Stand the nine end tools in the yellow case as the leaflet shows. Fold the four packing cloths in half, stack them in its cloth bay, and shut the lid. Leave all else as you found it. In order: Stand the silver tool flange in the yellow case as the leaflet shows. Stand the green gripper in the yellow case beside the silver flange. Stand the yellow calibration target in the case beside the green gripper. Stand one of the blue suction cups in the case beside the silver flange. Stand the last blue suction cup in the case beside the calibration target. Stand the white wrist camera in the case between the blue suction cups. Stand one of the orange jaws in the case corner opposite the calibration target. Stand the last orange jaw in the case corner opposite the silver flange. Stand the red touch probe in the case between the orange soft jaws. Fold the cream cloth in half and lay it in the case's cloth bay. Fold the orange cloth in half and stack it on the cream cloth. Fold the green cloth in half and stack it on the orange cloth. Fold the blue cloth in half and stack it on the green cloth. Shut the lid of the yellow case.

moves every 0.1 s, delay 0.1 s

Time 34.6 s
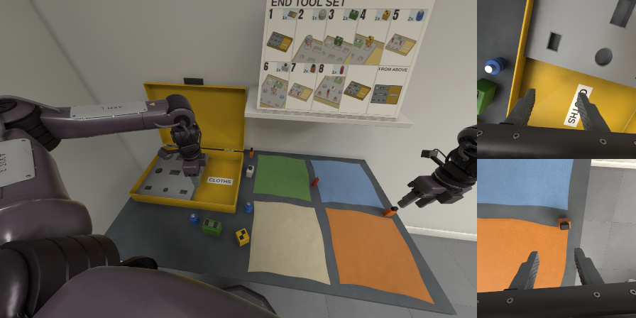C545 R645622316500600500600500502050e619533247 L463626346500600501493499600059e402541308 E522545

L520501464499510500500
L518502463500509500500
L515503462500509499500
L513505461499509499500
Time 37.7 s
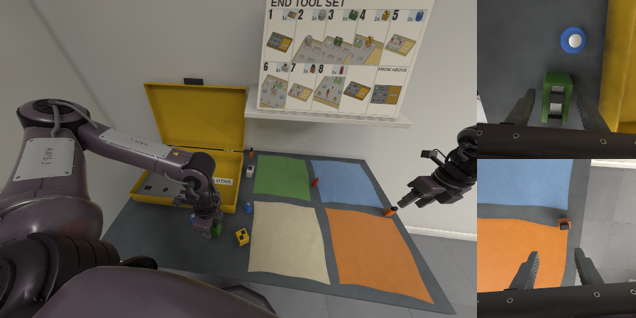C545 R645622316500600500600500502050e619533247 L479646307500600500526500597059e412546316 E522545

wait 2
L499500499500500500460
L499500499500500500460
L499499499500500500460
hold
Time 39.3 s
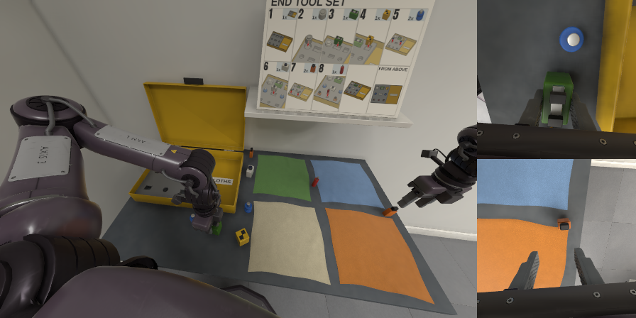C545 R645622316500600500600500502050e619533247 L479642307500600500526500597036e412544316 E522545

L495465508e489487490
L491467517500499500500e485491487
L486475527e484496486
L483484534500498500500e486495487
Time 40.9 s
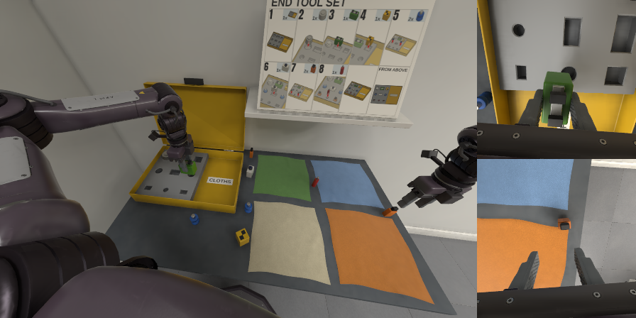C545 R645622316500600500600500502050e619533247 L448624362501600500517500598036e401539306 E522545

L479499536500499501500
L479500537
L480502536501499500500
L482504535
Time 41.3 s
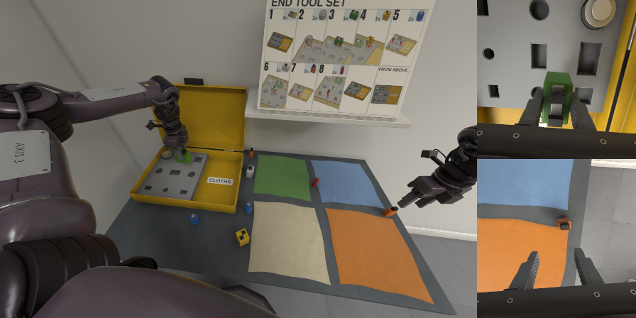C545 R645622316500600500600500502050e619533247 L440625377500600499516501599036e409538312 E522545

L484505530501499500500
L487504524
L491502517
L494500510
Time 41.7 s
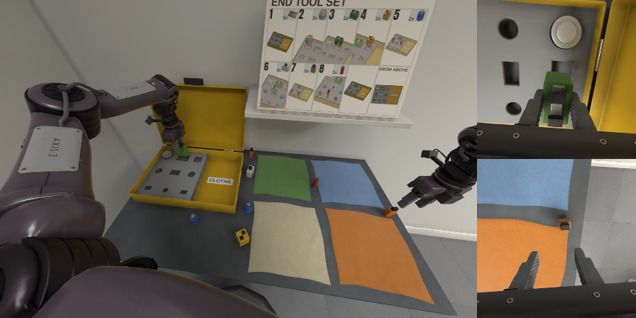C545 R645622316500600500600500502050e619533247 L432627392501600500515500599036e419540318 E522545

L497499503
hold
hold
hold
hold
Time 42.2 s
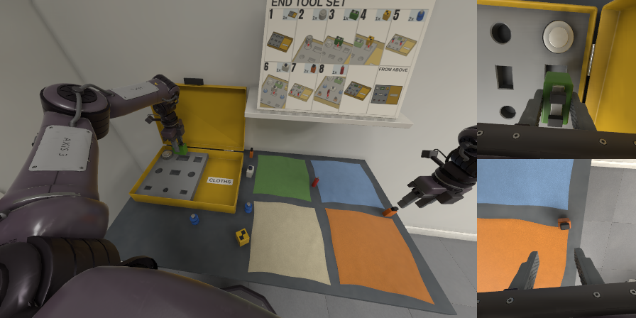C545 R645622316500600500600500502050e619533247 L431628394500600500515499599036e422541320 E522545

L500498497
L500498496
L500498497500499500500
hold
hold
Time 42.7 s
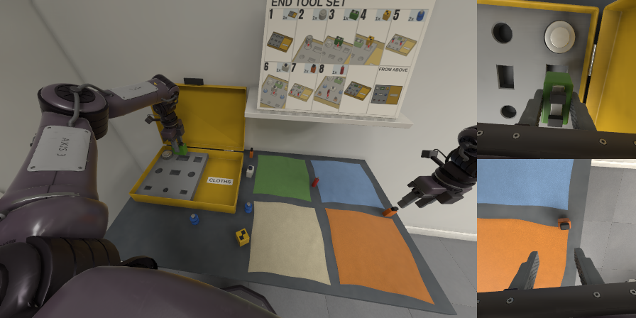C545 R645622316500600500600500502050e619533247 L431628393501600500514500599036e421541320 E522545

L501500498
L500502498
L500504497
L500506498500500501500
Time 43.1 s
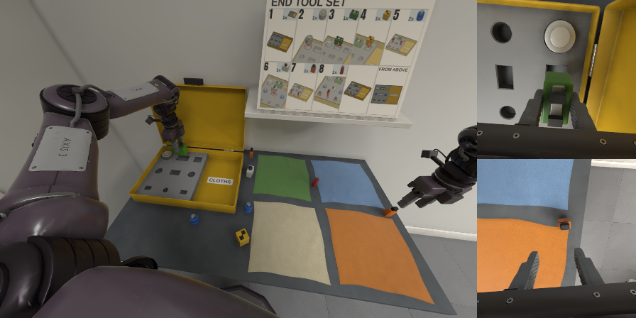C545 R645622316500600500600500502050e619533247 L431629393500600500514500599036e422541320 E522545

L500508498
L500509498
L500509498
L500509498500499500500
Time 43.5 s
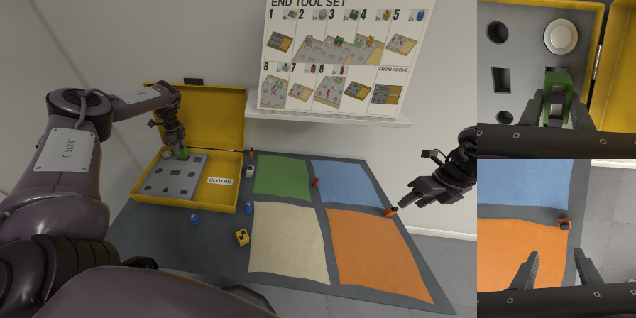C545 R645622316500600500600500502050e619533247 L431633393500600500514500599036e422543321 E522545

L500509498
L500508498
L500509498
L500509498
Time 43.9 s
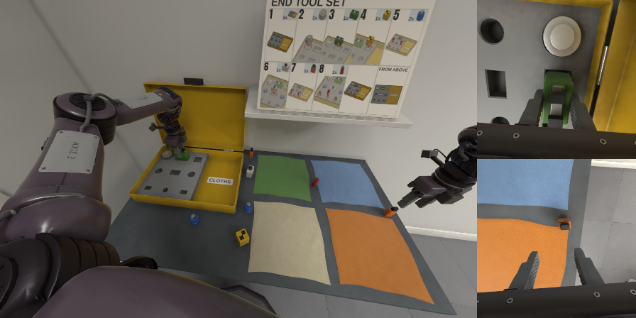C545 R645622316500600500600500502050e619533247 L431638393500600500513500599036e422546321 E522545

L500507498
L500505498
L500503498
L500501498
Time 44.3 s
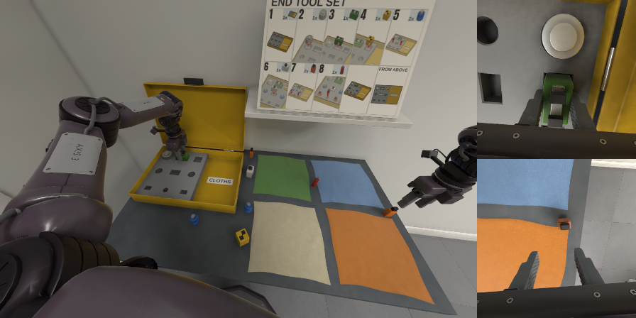C545 R645622316500600500600500502050e619533247 L431642393500600500513500599036e423548322 E522545

hold
L500499498
hold
hold
L500500498500500500520
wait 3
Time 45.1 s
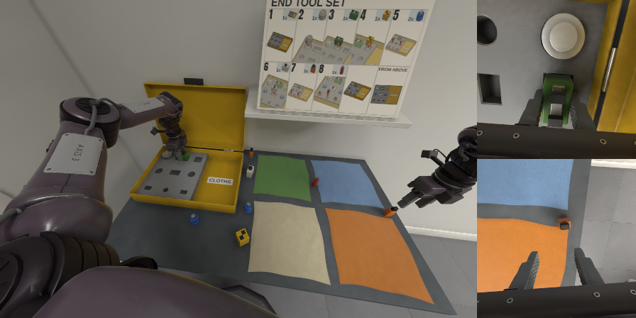C545 R645622316500600500600500502050e619533247 L431642393500600500513500599041e423548322 E522545

hold
hold
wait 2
L500492498
L500485499
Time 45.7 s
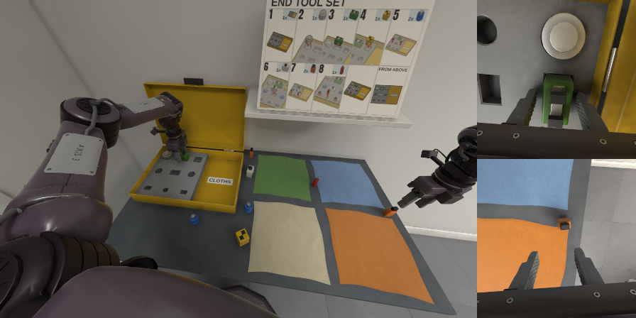C545 R645622316500600500600500502050e619533247 L431642393500600500513500599056e423548322 E522545

L500477499
L501472497
L507471490500498500500
L514474482500496500500
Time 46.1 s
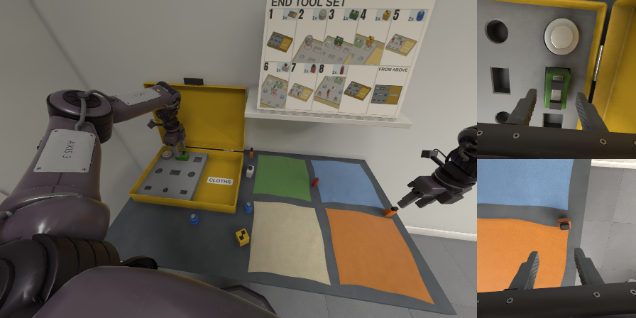C545 R645622316500600500600500502050e619533247 L431632393500600500513500599056e422544321 E522545

L520481474500495500500
L524489469500495500500
L526495468500494500500
L526497468499494500500
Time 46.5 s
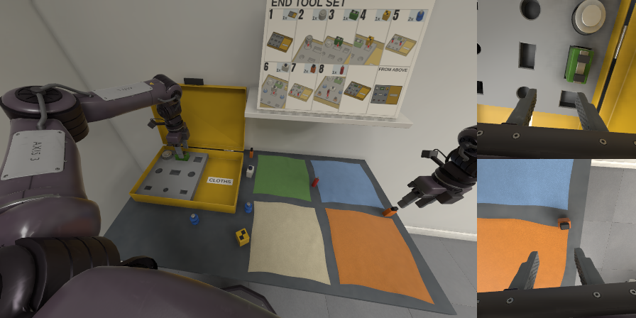C545 R645622316500600500600500502050e619533247 L441625382500600501505499600056e413540316 E522545

L526499468499494500500
L526500468500494500500e495497496
L525500467500495499500e498494497
L525499467499495499500e498498498
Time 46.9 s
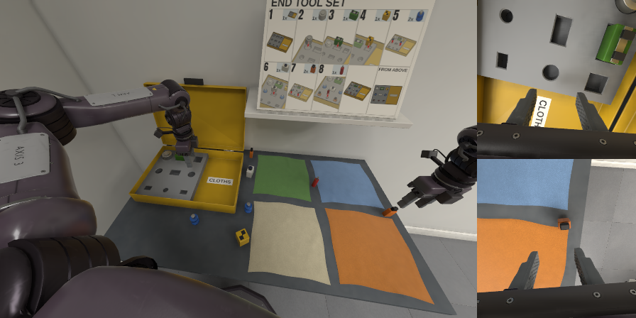C545 R645622316500600500600500502050e619533247 L451625370499600500497500600056e408540312 E522545

L525500467499494500500e501501501
L526500467500494500500e504496502
L526500467500495500500e505492502
L525500468500495499500e507494503
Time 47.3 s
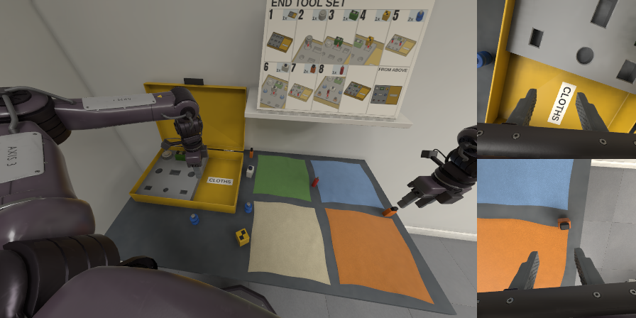C545 R645622316500600500600500502050e619533247 L464625354499600500487500599056e407539311 E522545

L524500467500494500500
L525500467499494500500
L525500467499495499500
L525501467500495499500
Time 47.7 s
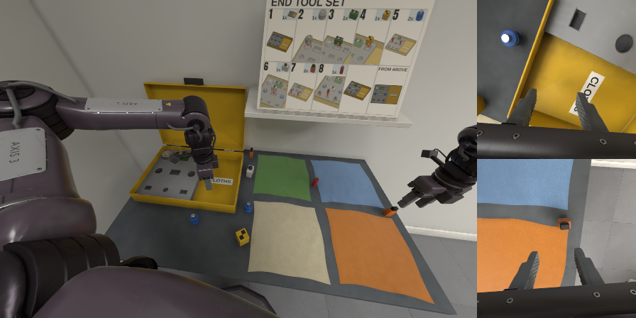C545 R645622316500600500600500502050e619533247 L474625342499600500480500598056e409537313 E522545

L525501467500495500500e519488509
L524500467500494500500e523485509
L524500467500494500500e523491510
L524502467499495499500e524497511
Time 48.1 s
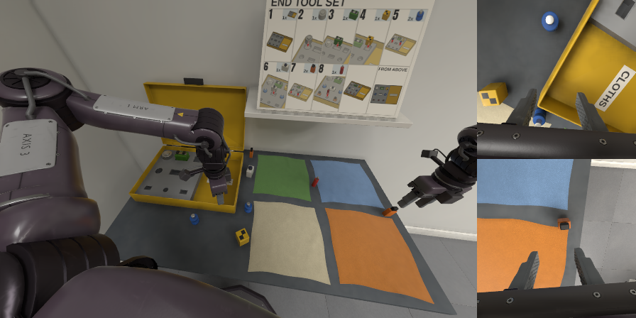C545 R645622316500600500600500502050e619533247 L486626326499600501471499596056e416533316 E522545

L524504467499495499500e527497511
L523505468500495500500e530499512
L523506468500495500500e532502512
L522506468500496500500e532502511
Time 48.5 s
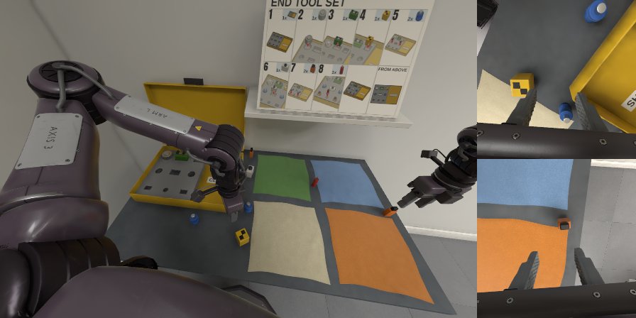C545 R645622316500600500600500502050e619533247 L496628313499600500464500593056e428531321 E522545

L518506472500496499500e530502507
L515505477500497499500
L510504483499498500500
L506502490
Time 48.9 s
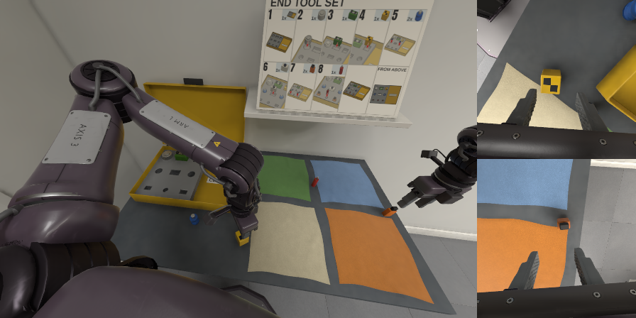C545 R645623316500600500600500502050e619533247 L504630301500600500459500591056e441532324 E522545

L502500495500499499500
hold
hold
L499500500
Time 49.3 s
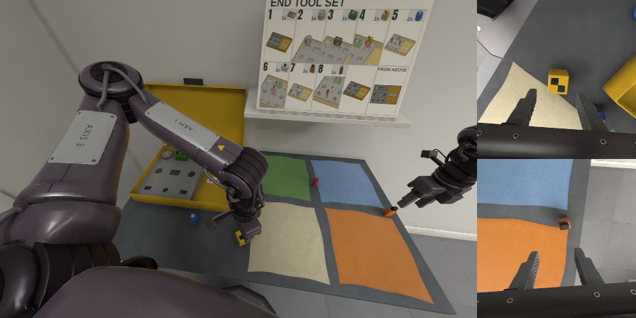C545 R645623316500600500600500502050e619533247 L506631298500600500458500591056e444533325 E522545

hold
hold
L499500501
L498500501
L498500501
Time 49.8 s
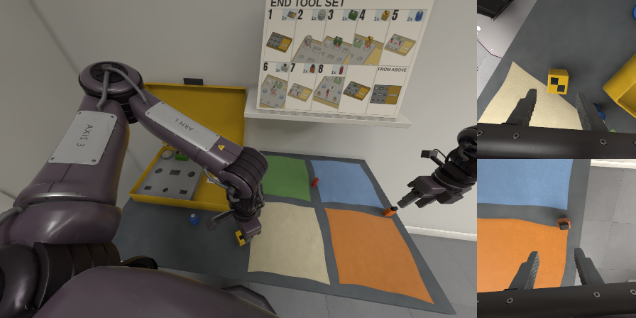C545 R645623316500600500600500502050e619533247 L506631298500600500458500591056e444533325 E522545

hold
hold
hold
L499503499
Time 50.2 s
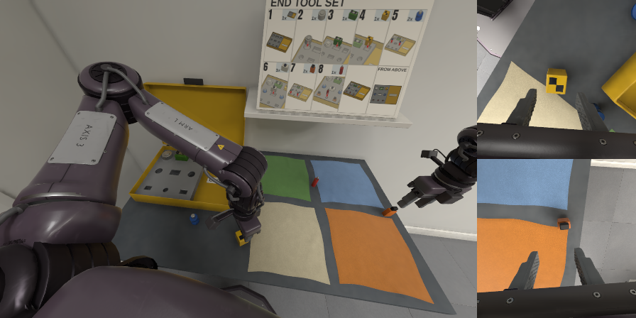C545 R645623316500600500600500502050e619533247 L506631299500600500458500591056e443533325 E522545

L498507498
L498511498500499500500
L498514499
L498518499
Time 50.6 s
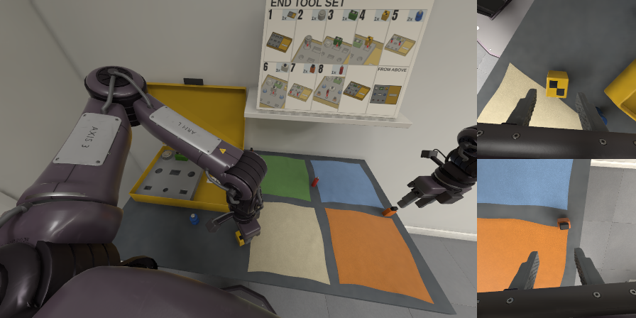C545 R645623316500600500600500502050e619533247 L506634299500600500457500590056e444535326 E522545

L498520499
L498518499
L499514499
L499510500
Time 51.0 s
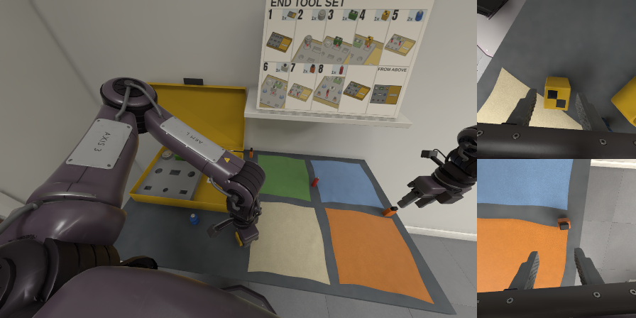C545 R645623316500600500600500502050e619533247 L505643299500600500457500590056e446540327 E522545

L499506499e504501500
L499502499
hold
hold
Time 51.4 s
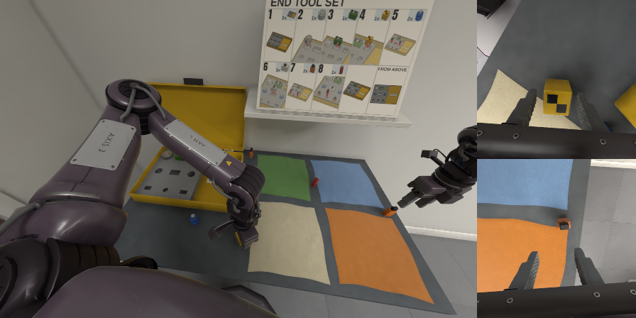C545 R645622316500600500600500502050e619533247 L505646299500600500457500590056e447541327 E522545

L499500500
L499500500500500500460
L499500499500500500460
L499499499500500500460
hold
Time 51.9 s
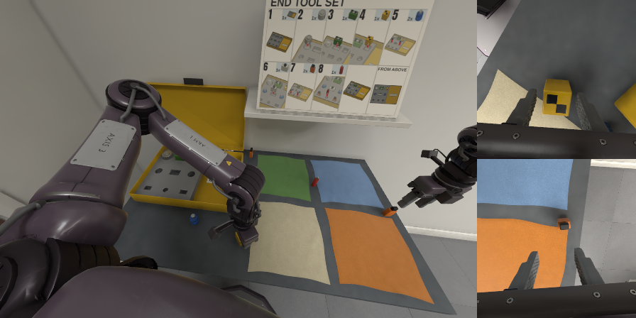C545 R645622316500600500600500502050e619533247 L505646299500600500457500590049e447541327 E522545

L499499500500500500460
L499500499500500500490
L499500499500500500490
L499500499500500500490
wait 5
L499493499
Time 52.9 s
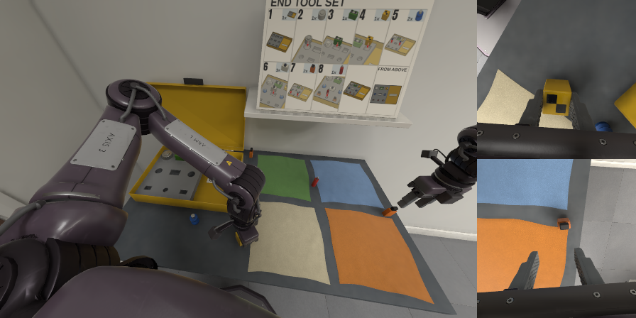C545 R645622316500600500600500502050e619533247 L505646299500600500457500590035e447541327 E522545

L499486499
L499477500
L498470502501499499500
L494467508500497500500
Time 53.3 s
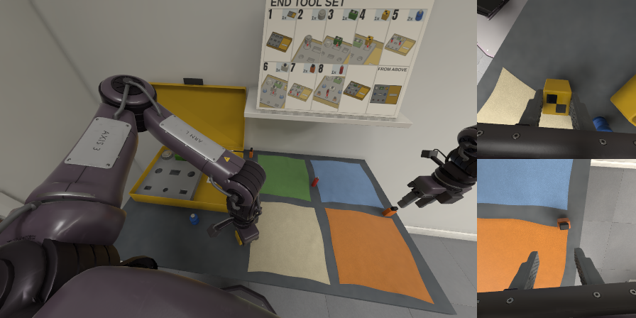C545 R645622316500600500600500502050e619533247 L505640299500600500457500590035e446538326 E522545

L489468517500495500500
L484475526500493500500e470486490
L481484532500492500500
L479491535500491500500
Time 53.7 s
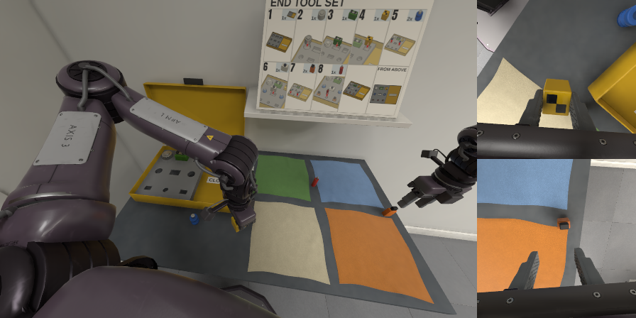C545 R645622316500600500600500502050e619533247 L501627306500600500450500587035e434531323 E522545

L477496536500490500500
L476498536500489500500
L476499535501489500500
L476498535501489500500
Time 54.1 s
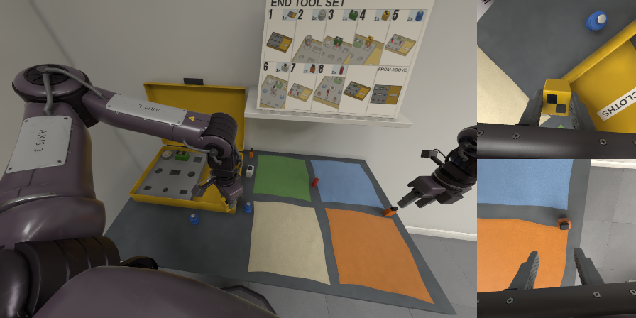C545 R645623316500600500600500502050e619533247 L492625322500600499438501578035e421533319 E522545

L476498535500488501500e487501494
L477499535500488500500
L477499535501488500500
L476499535501488500500
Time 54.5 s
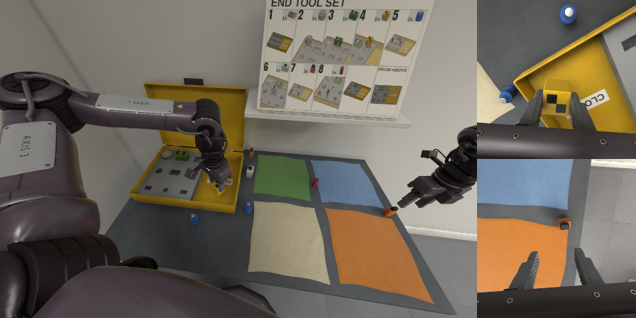C545 R645622316500600500600500502050e619533247 L483624336500600499426501568035e414534315 E522545

L476498535500488500500
L477499535500488500500
L478499535501488501500e505499503
L478499536501488501500e507498504
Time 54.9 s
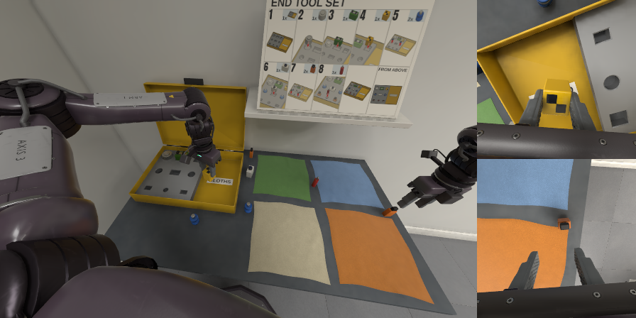C545 R645622316500600500600500502050e619533247 L473624352501600499415501553035e411537314 E522545

L478498536500488500500e510499506
L478500536500488500500
L479502536501488500500
L480505535501489500500
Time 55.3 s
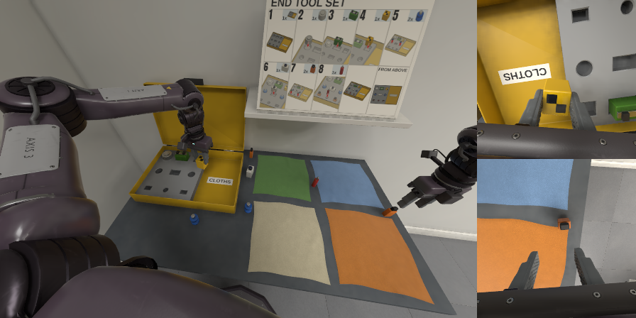C545 R645623316500600500600500502050e619533247 L462624370500600499406501534035e414536316 E522545

L482507533501489500500
L484507529501491500500
L488506524500493500500
L491504516500494500500
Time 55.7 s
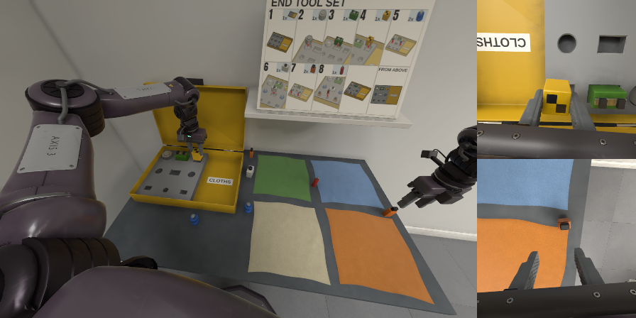C545 R645623316500600500600500502050e619533247 L453627385501600500402501519035e421539320 E522545

L494503509501496501500
L497501503
L499499500
hold
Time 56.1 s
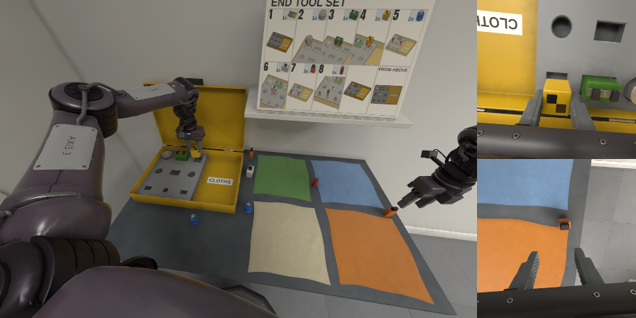C545 R645622316500600500600500502050e619533247 L451629390500600500401500513035e425541322 E522545

L500499498
hold
L500501498
L500503498
L500505499
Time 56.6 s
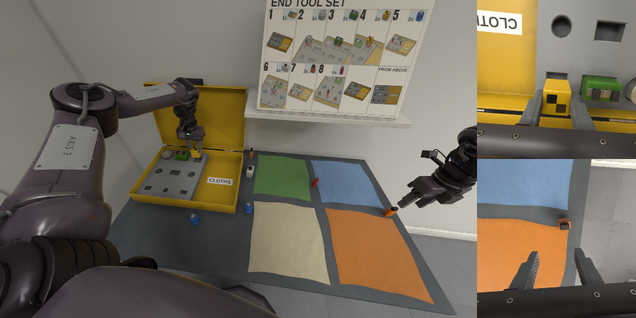C545 R645622316500600500600500502050e619533247 L451630390500600500401500513035e426541322 E522545

L500507499
L500509499
L500510498
L500511498
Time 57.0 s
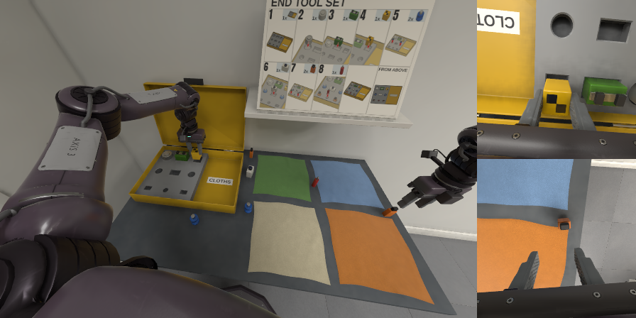C545 R645622316500600500600500502050e619533247 L451634391500600500401500513035e426543322 E522545

L500511499
L500511499
L500510498
L500508498e508503503
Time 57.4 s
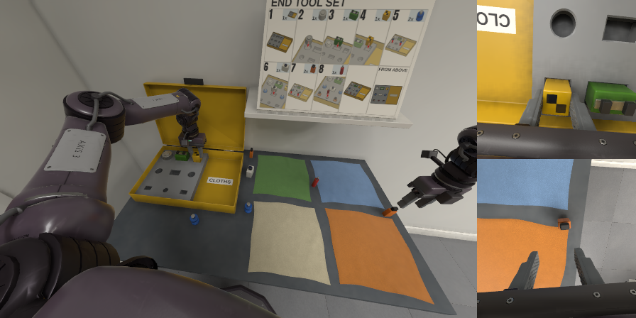C545 R645622316500600500600500502050e619533247 L451639390500600500401500513035e427545323 E522545

L500507498
L500504499
L500503499
L500501498499500499500
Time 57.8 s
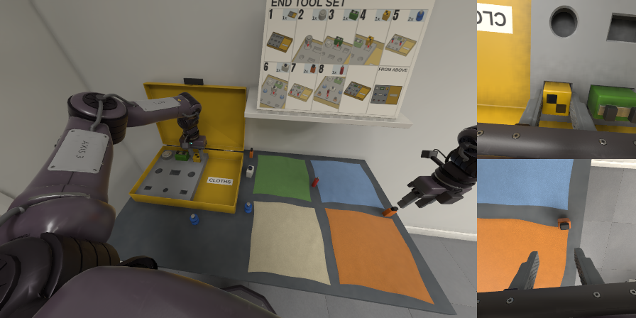C545 R645622316500600500600500502050e619533247 L451642391500600500401500513035e427546323 E522545

L500500498
L499500499500500500500
hold
L499500499500500500513
hold
L500500498
hold
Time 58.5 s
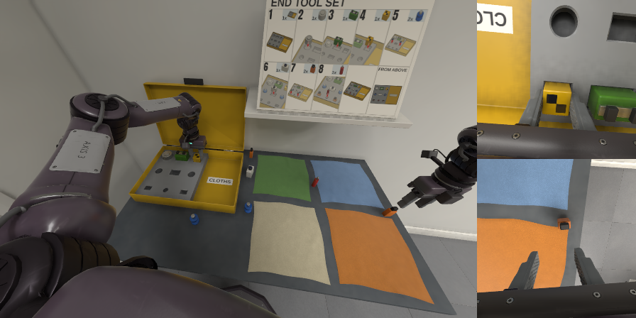C545 R645622316500600500600500502050e619533247 L451642391501600499401501513035e428547324 E522545

hold
hold
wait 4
L500498498
hold
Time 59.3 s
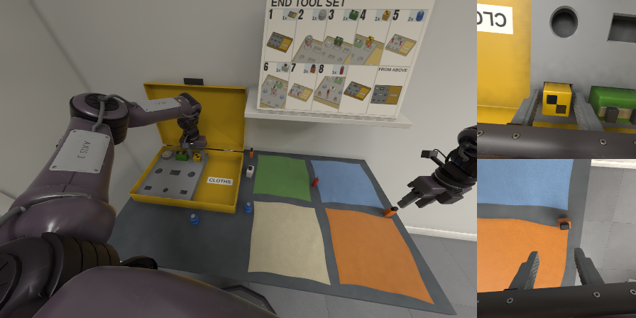C545 R645622316500600500600500502050e619533247 L451642390500600499401501513048e428547324 E522545

hold
hold
L500493498
L499486498
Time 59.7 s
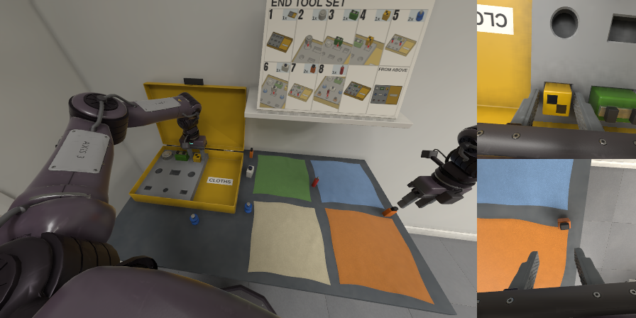C545 R645622316500600500600500502050e619533247 L451642390500600499401501513048e427546324 E522545

L499478499501501501500
L500473497501502501500
L503474486500505500500
L507479474500509500500
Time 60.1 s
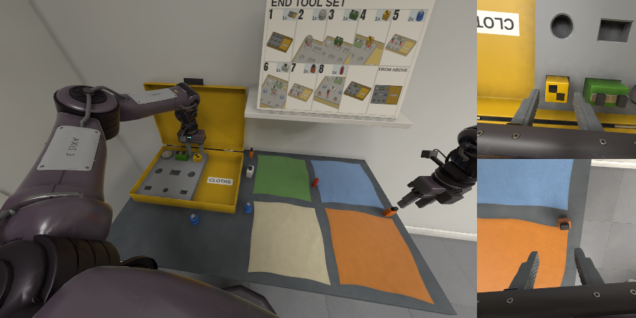C545 R645622316500600500600500502050e619533247 L451632389500600501401500515048e426542322 E522545

L508486466500511500500e480488488
L509493462500513500500
L510498462499514500500
L511499464499515500500
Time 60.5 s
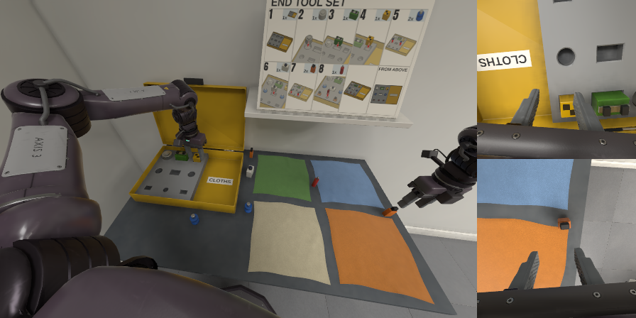C545 R645622316500600500600500502050e619533247 L455627375500600501406500533048e415537316 E522545

L511500466500515500500
L511500467500515500500
L510500467499515500500
L509500468499515500500
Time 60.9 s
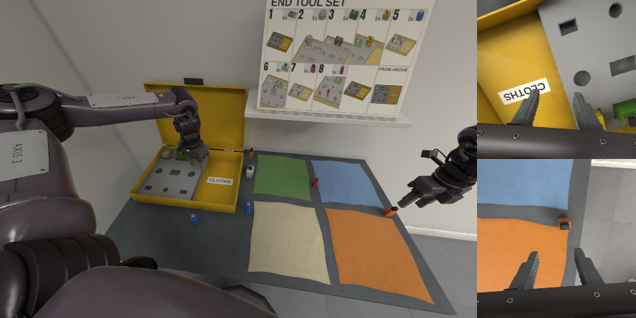C545 R645622316500600500600500502050e619533247 L460627360500600501416499554048e408538312 E522545

L508500468500515500500
L507500468500515500500e494499495
L505501467500514500500e495498495
L503501467500514500500
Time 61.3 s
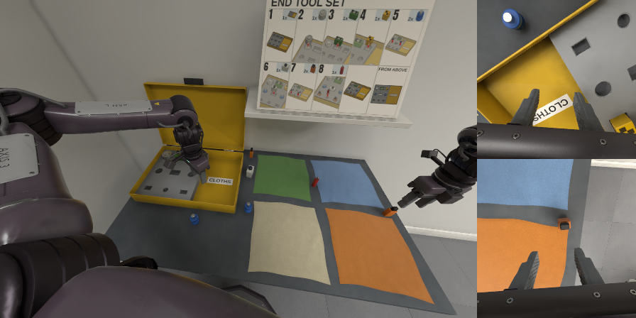C545 R645622316500600500600500502050e619533247 L464628346500600501430499572048e404538309 E522545

L501501464499515500500
L499502463499515500500
L497506462500514500500
L495508463500512500500
